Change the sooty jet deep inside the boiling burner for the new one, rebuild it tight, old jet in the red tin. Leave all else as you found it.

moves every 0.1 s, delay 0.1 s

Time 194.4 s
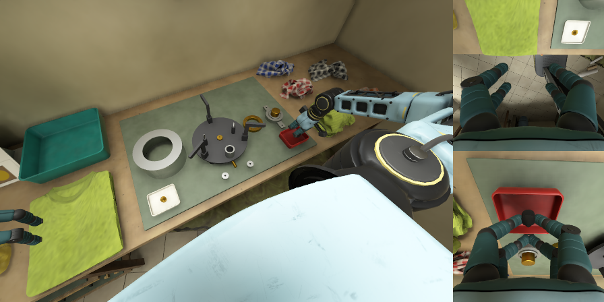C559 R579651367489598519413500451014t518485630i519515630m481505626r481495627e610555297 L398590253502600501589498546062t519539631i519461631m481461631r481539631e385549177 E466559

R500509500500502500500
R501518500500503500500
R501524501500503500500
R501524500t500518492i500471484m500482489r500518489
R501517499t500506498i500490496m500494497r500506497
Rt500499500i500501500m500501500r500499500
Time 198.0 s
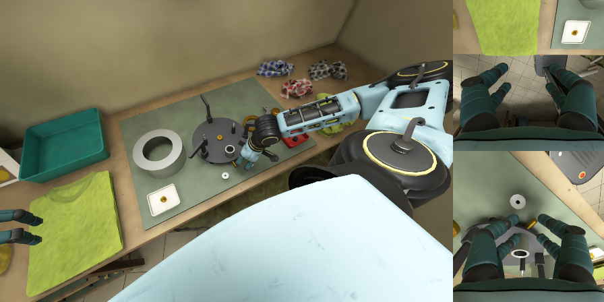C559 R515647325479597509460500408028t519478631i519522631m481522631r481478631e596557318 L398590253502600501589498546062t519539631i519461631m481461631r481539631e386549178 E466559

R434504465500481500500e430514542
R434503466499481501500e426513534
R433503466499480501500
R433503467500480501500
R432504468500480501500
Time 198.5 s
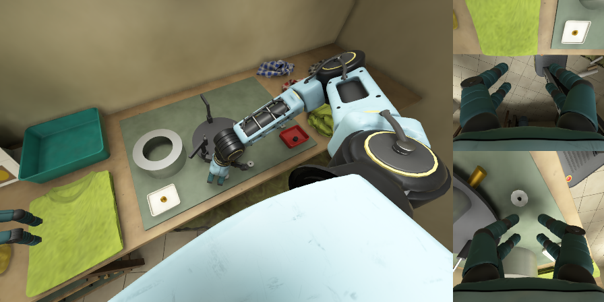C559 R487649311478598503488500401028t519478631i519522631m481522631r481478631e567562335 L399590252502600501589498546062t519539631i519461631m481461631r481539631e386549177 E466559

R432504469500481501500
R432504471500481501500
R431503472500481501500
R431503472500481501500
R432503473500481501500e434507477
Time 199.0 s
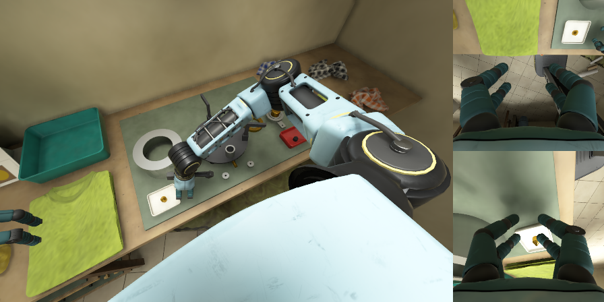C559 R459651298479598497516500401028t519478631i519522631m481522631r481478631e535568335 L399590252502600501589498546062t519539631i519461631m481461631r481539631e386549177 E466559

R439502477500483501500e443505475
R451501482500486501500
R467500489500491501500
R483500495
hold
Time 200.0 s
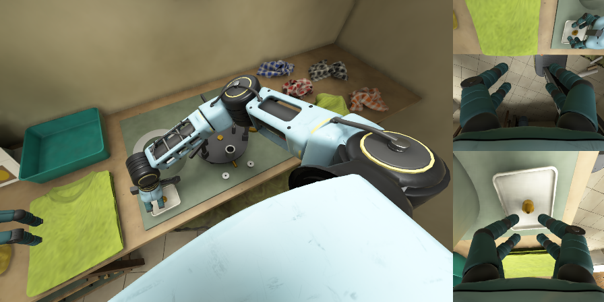C559 R436652290479598492537500407028t519478631i519522631m481522631r481478631e512571325 L399590252502600501589498546062t519539631i519461631m481461631r481539631e386549177 E466559

R503513502
R503518502
R502519500
R502514500
hold
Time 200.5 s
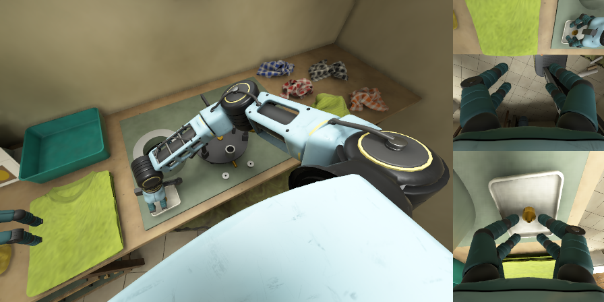C559 R436658290479597492537500407028t519478631i519522631m481522631r481478631e512574324 L399590252502600501589498546062t519539631i519461631m481461631r481539631e386549177 E466559

R502503500
hold
hold
Rt500506500i500494500m500495500r500506500
Rt500502499i500496499m500496499r500504499
Rt500510496i500483494m500484494r500517494
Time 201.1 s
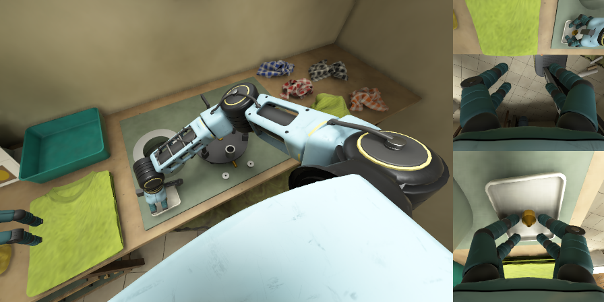C559 R436660290479597492537500407025t519480631i519521631m481521631r481479631e512575324 L399590252502600501589498546062t519539631i519461631m481461631r481539631e386549177 E466559

Rt500519492i500471486m500471486r500529486
Rt500525488i500465479m500466480r500534479
Rt500523489i500467480m500477486r500523485
Rt500523489i500466479m500477486r500523485
Rm500478486
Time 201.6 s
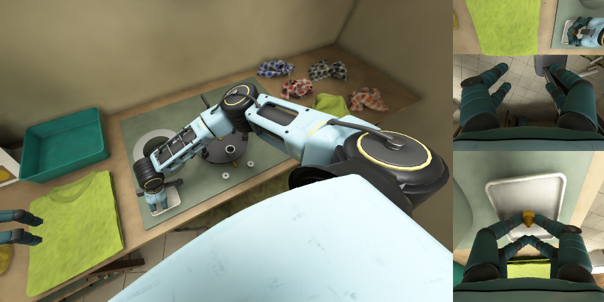C559 R436660290479597492537500407014t519485629i519515630m481505626r481495626e512575324 L399590252502600501589498546062t519539631i519461631m481461631r481539631e386549177 E466559

hold
hold
hold
hold
R503499500
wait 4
R501483500
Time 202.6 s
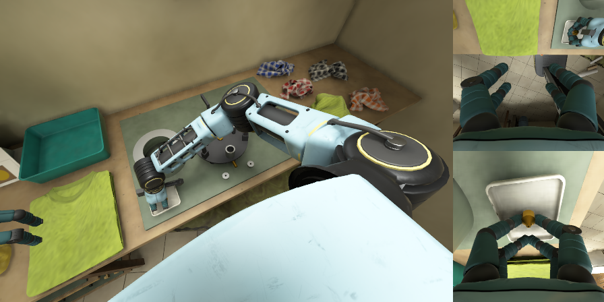C559 R437660290479597492537500407014t519485629i519515630m481505626r481495626e512575324 L399590252502600501589498546062t519539631i519461631m481461631r481539631e386549177 E466559

R502466500
R503446504500499500500
R506435511500498500500e513465518
R512433525500496500500e522462521
R519438538500493500500e532466522
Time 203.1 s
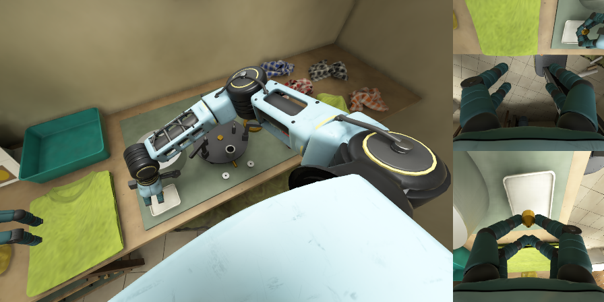C559 R438642292479597492538501407014t519485629i519515630m481505626r481495626e515568328 L399590252502600501589497546062t519539631i519461631m481461631r481539631e386549177 E466559

R525451551499491500500e541473521
R530464561499489500500e545480518
R534476566500489499500
R538482567500488499500
R543485565500488499500
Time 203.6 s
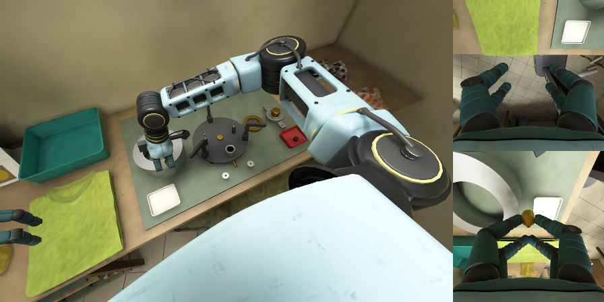C559 R448625315480597489550500413014t519485629i519515630m481505626r481495626e531556336 L399590252502600501589497546062t519539631i519461631m481461631r481539631e386549177 E466559

R547486563500488500500
R553486559500488500500e548493502
R557487555500488500500
R560490550500488500500
R561497547501488500500
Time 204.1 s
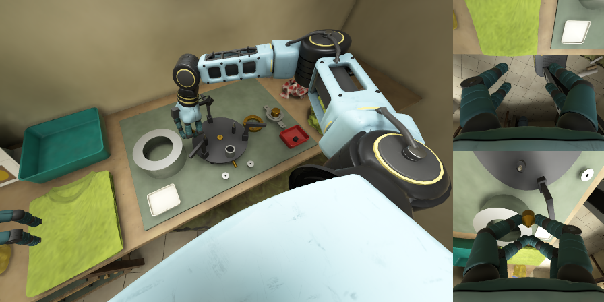C559 R469619340482597485564500423014t519485629i519515630m481505626r481495626e551554338 L399590252502600501588497546062t519539631i519461631m481461631r481539631e386549177 E466559

R558514542501489499500
R551533536501490499500
R536553525500493499500e510516496
R522564515e497519499
R511560506
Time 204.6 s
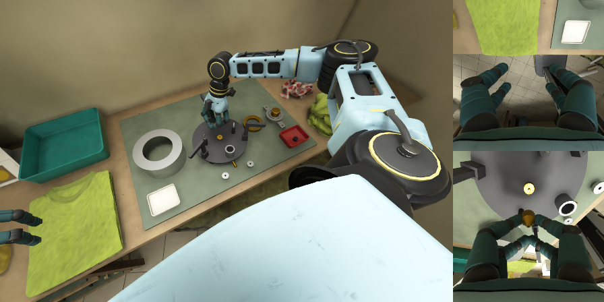C559 R489630356484597483574500433014t519485629i519515630m481505626r481495626e565557336 L399590252502600501589498546062t519539631i519461631m481461631r481539631e386549177 E466559

R504547502
R502528499
R501513498501500500500
hold
hold
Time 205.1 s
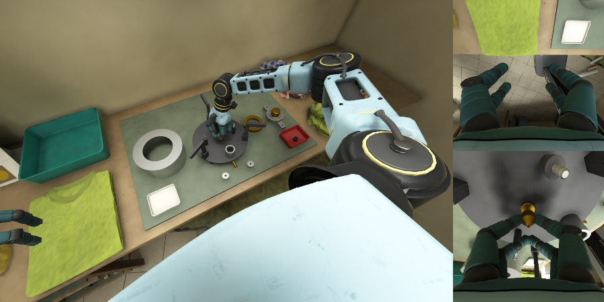C559 R491645357485597483575500434014t519485629i519515630m481505626r481495626e563563335 L399590252502600501589498546062t519539631i519461631m481461631r481539631e386549177 E466559

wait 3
R500499499
hold
hold
R499500499
R499502499
R499503499
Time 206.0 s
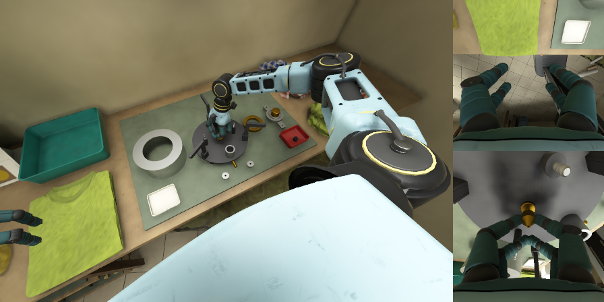C559 R490646357485597483575500434014t519485629i519515630m481505626r481495626e563563336 L399590252502600501589498546062t519539631i519461631m481461631r481539631e386549177 E466559

R499504499
R500505499
R500505499
R501505499
R501505500
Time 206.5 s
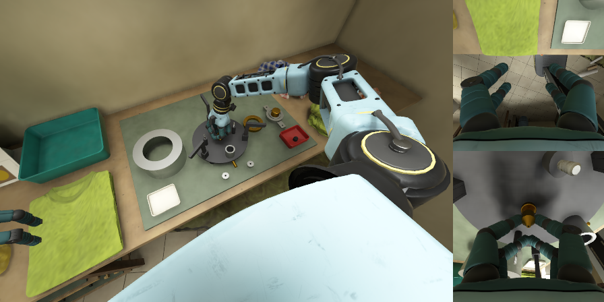C559 R490648357485597483575500434014t519485629i519515630m481505626r481495626e562564336 L399590252502600501589498546062t519539631i519461631m481461631r481539631e386549177 E466559

R501505500
hold
hold
hold
hold
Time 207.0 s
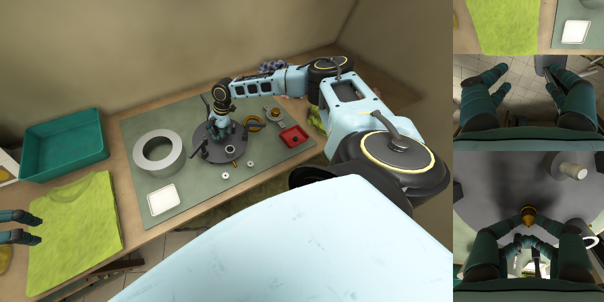C559 R490649357485597483575500434014t519485629i519515630m481505626r481495626e561565336 L399590252502600501589498546062t519539631i519461631m481461631r481539631e386549177 E466559

R500498500500508500500
R499498501500517500500
R498498502500529500500
R498498503501539500500e508495499
R498499505501552500500
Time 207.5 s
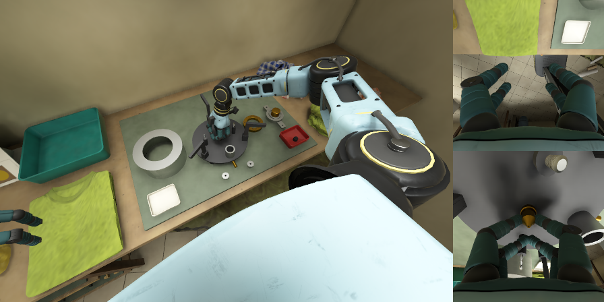C559 R489649357482597486559499419014t519485629i519515630m481505626r481495626e563565335 L399590252502600501589498546062t519539631i519461631m481461631r481539631e386549177 E466559

R499499506501562500500
R500498507500568501500
R501498507500570501500e502497500
R503498507500571501500
R504498506500572500500
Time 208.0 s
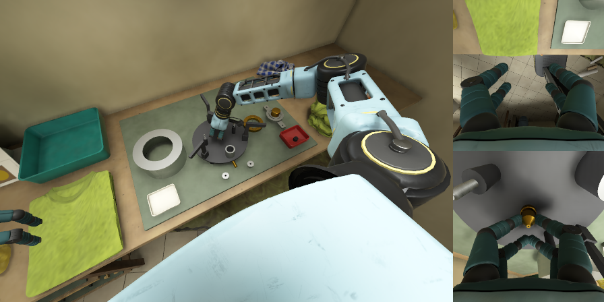C559 R489650361479597506473500404014t519485629i519515630m481505626r481495626e566563334 L399590252502600501589498546062t519539631i519461631m481461631r481539631e386549177 E466559

R506499505500572500500
R507499504500572500500
R507498502500572500500e485505503
R508498501500572500500e483505503
R508498499501572500500e481506503
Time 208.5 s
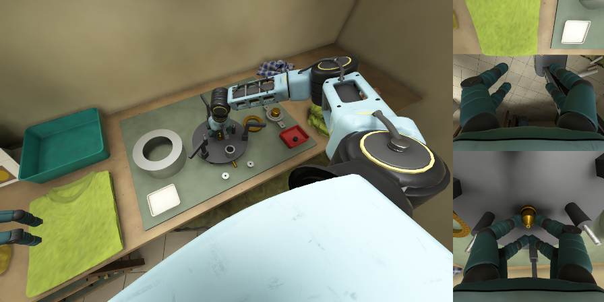C559 R492650364494598521403500474014t519485629i519515630m481505626r481495626e563565335 L399590252502600501589498546062t519539631i519461631m481461631r481539631e386549177 E466559

R508498497501572500500e481508502
R507498495501572500500e482509501
R507499494500572500500e482508501
R505499493500572500500e483508500
R504499492500572501500e485508500
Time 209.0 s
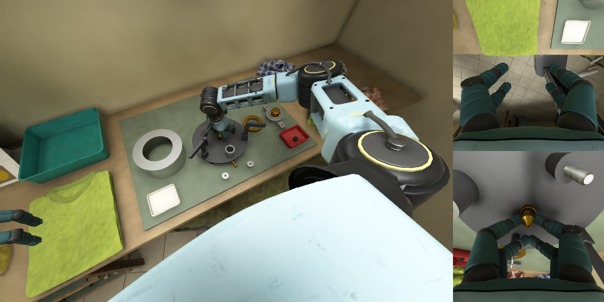C559 R495650363516597517428500570014t519485629i519515630m481505626r481495626e557568336 L399590252502600501589498546062t519539631i519461631m481461631r481539631e386549177 E466559

R502499491500572501500e488508499
R501499491500572501500
R499498491499572500500
R497499491499572500500
R495499492500571500500e500506498
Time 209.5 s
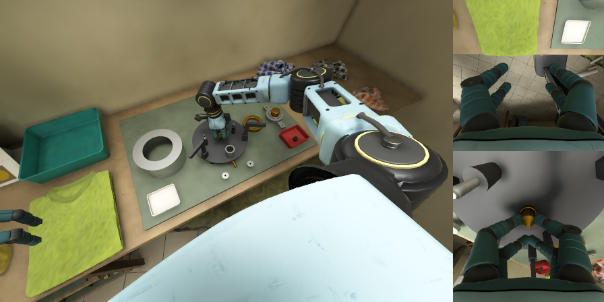C559 R497650359522597495523500597014t518485630i519515630m481505626r481495626e552571335 L399590252502600501589498546062t519539631i519461631m481461631r481539631e386549177 E466559

R494499493500571501500e505504498
R493499494500572501500e509503498
R493498495500564501500t500517492i500473486m500483490r500518489
R497498498500524500500t500506498i500490496m500494497r500506497
R502498500499478500500t500499500i500501500m500501500r500499500
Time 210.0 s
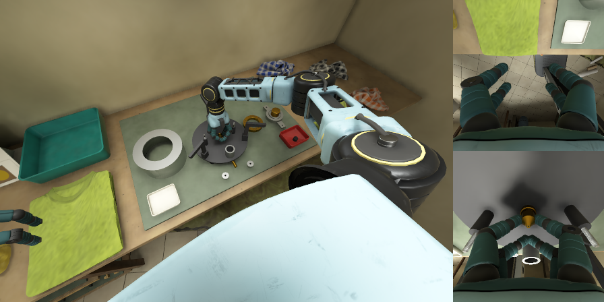C559 R494650356508598480594499535014t518485629i519515630m481505626r481495626e554573334 L399590252502600501589498546062t519539631i519461631m481461631r481539631e386549177 E466559

R506498503499443501500t500497500i500503500m500503500r500497500
R507498505499428501500m500502500e491494503
R506499506500424500500e493492503
R504499507500423500500e496491503
R503499508500423500500t500501500i500499500m500504501r500496501e501493502
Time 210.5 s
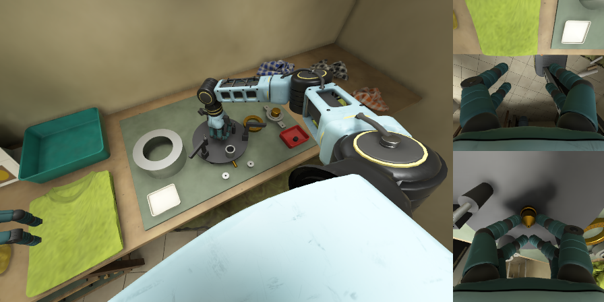C559 R497649358520598491539500592021t518482630i519519630m481508627r481492627e553572335 L399590252502600501589498546062t519539631i519461631m481461631r481539631e386549177 E466559

R501499509500423500500r500495501e504492502
R498499509500424500500r500496501e506492502
R497499508500424499500e510491501
R495500507500424499500e514492500
R494500505500423500500e515492500
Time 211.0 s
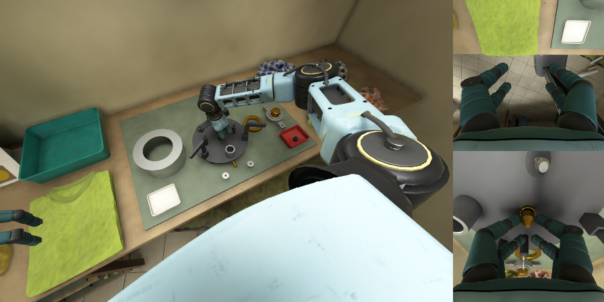C559 R496649363517597515435500576020t518482630i519518630m481512627r481488627e555569336 L399590252502600501589498546062t519539631i519461631m481461631r481539631e386549177 E466559

R492500504500423500500e517492499
R491499502500423500500e516491499
R491499499500423500500
R492499497500423500500t500502500
R492499495500423500500
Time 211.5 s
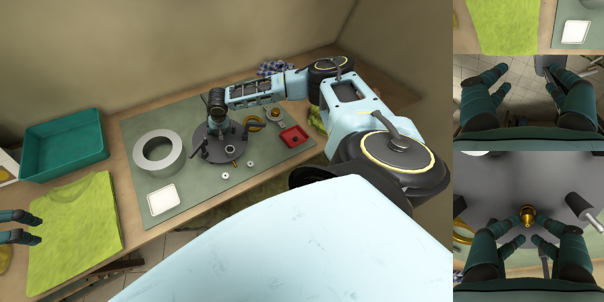C559 R491649364495597522403500475020t518481630i519518630m481512627r481487628e562565336 L399590252502600501589498546062t519539631i519461631m481461631r481539631e386549177 E466559

R493499493500424500500
R495499492500424500500
R496500491500423501500t500502499e502496500
R498500490500423501500
R500499490500423501500
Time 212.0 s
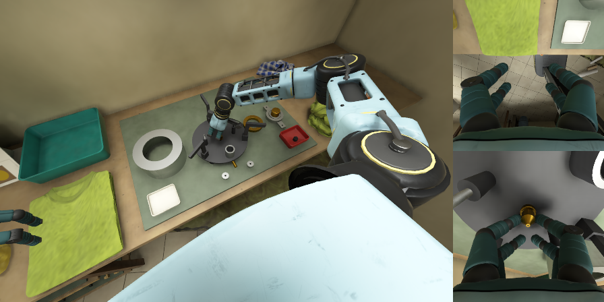C559 R488649361479598505479500402019t518482630i519518630m481512627r481487628e566563335 L399590252502600501589498546062t519539631i519461631m481461631r481539631e386549177 E466559

R502499490500423500500
R504499491500426500500
R504499493500447501500
R503499496500471501500t500501500
hold
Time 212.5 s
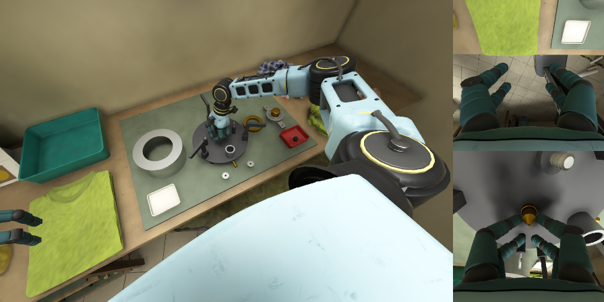C559 R489649357484597484569500428020t518483630i519519630m481512627r481487628e562565335 L399590252502600501589498546062t519539631i519461631m481461631r481539631e386549177 E466559

hold
Ri500498499
hold
Rt500497502i500501501m500503504r500498504
hold
Rt500498501i500501501m500501503
Rt500511497i500485495m500489496r500511496
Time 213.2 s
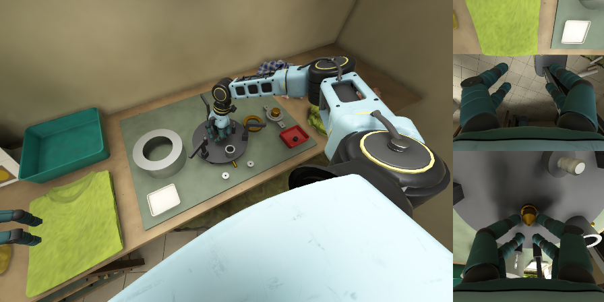C559 R490649357484597484572500431023t518480631i519520631m481515631r481486631e562565335 L399590252502600501589498546062t519539631i519461631m481461631r481539631e386549177 E466559

Rt500521491i500470486m500474486r500526486
Rt500503499i500494498m500496498r500505498
Rt500510496i500482492m500490495r500511495
Rt500517492i500471485m500479488r500521488
R500499501500513500500e500496501
R498499504500537500500
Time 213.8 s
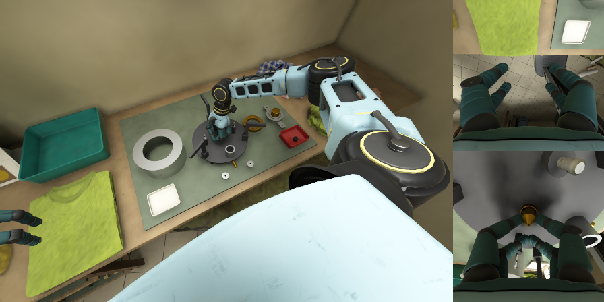C559 R490649357484597484572500431016t518485630i519517630m481506628r481495628e562565335 L399590252502600501589498546062t519539631i519461631m481461631r481539631e386549177 E466559

R497499507500559500500i500473487m500481489r500519489
R498499508501572500500t501516494i500474488m500482490r500518490
R500499509501576500500t501515494i500475488m500483491e507496499
R502499509500577500500r500517490e503496500
R504499508500577501500t500514494i500477489m500484491r500516491
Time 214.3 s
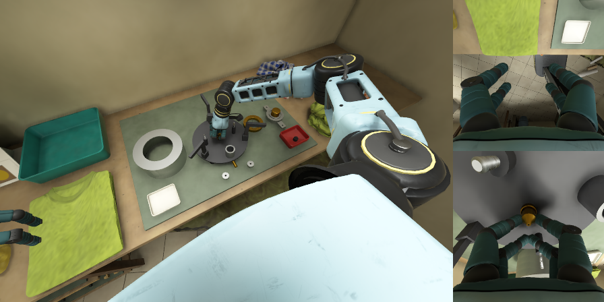C559 R488649360478598499505500400015t519485630i519516630m481505628r481495628e565563335 L399590252502600501589498546062t519539631i519461631m481461631r481539631e386549177 E466559

R506499507500577501500i500478490m500485492r500515492
R508499505500577500500m500486492
R509499504500577500500t500513495i500479491m500486493r500514493
R509499502500577500500e484505503
R510499500501577500500m500487493e481506503
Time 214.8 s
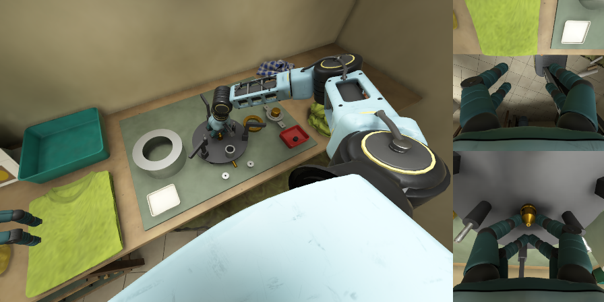C559 R491649364489598519413500451015t518485630i519516630m481505628r481494628e564564335 L399590252502600501589498546062t519539631i519461631m481461631r481539631e386549177 E466559

R510499497501577500500t500512495i500480491r500513493e480506503
R509499495500577500500i500481492m500488494e479509502
R508499493500577500500i500482492r500512494e481509501
R507499491500577500500e482511500
R505499490500577500500e483510500
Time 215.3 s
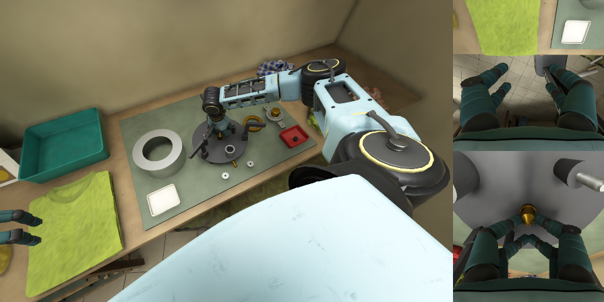C559 R495649364512598519417500556016t518484630i519516630m481505628r481494628e557567336 L399590252502600501589498546062t519539631i519461631m481461631r481539631e386549177 E466559

R502499489500577500500e486509499
R500499489500578500500e488509499
R498499489499577500500e492509498
R496499490499577500500e496508498
R494499491500577500500t501513495i500481492m500487493r500513493e502507497
